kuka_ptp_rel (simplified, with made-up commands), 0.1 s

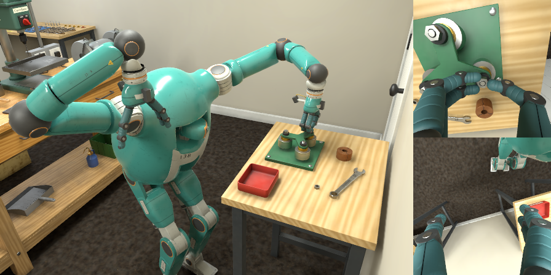R joints 170 103 -95 123 137 -115 -28, 280 -300 1161, 0 0 -100, 0 100 0, 126, tips 0 -75 146, 12 74 147, -12 74 147. L joints 104 97 -74 113 -76 87 133, 444 357 934, -1 0 -100, -5 100 0, 10, tips 0 16 129, 12 -10 131, -12 -11 131. Torso joints 402. Base. Camera 957 -749 1591, -61 62 -50, 73 68 -5

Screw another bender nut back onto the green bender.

L: PTP_REL {A1 -0.34, A2 0.16, A3 0.44, A4 0.29, A5 -0.26, A6 -0.07, A7 -12.14}
L: GRIP(0.0)
L: SET_thumb({thumb_x 0.0, thumb_y -1.3, thumb_z -1.0})
L: SET_index({index_x 0.0, index_y 1.4, index_z -1.3})
